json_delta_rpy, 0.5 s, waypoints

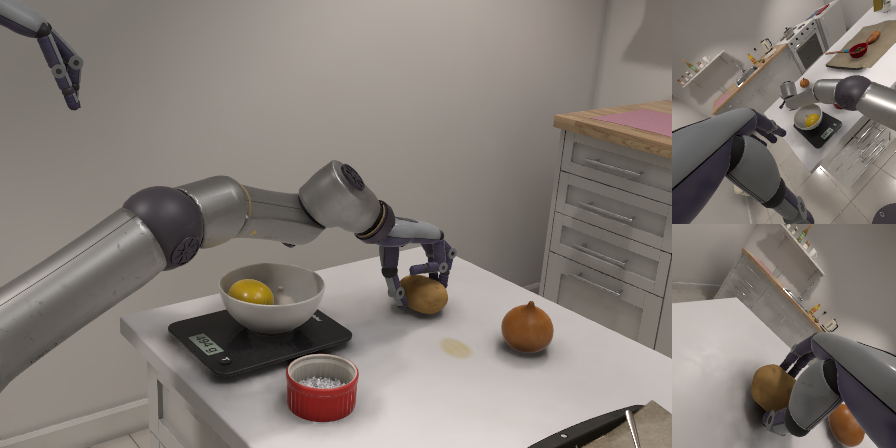R 826 -241 32, 24 -16 -96, 96 -12 26, 58, tips 17 13 137, 26 87 138, 6 87 137, -11 28 79. L 321 16 343, 0 0 -100, -93 38 0, 106, tips 17 12 136, 28 -115 137, 5 -116 138, -18 -116 134. Camera -139 -998 567, 67 66 -34, 71 -70 4

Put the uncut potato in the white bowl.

{"right": {"position": {"x": -12.6, "y": 4.3, "z": 32.6}, "rotation": {"roll": 0.4, "pitch": -0.2, "yaw": -0.6}, "grip": 0.41, "thumb": {"thumb_x": 0.7, "thumb_y": 17.8, "thumb_z": -2.1}, "index": {"index_x": -0.9, "index_y": -9.1, "index_z": -1.2}, "middle": {"middle_x": 0.0, "middle_y": -10.2, "middle_z": -2.1}, "ring": {"ring_x": 0.0, "ring_y": -0.6, "ring_z": -8.1}}, "left": {"position": {"x": 0.1, "y": 0.0, "z": -0.1}}}
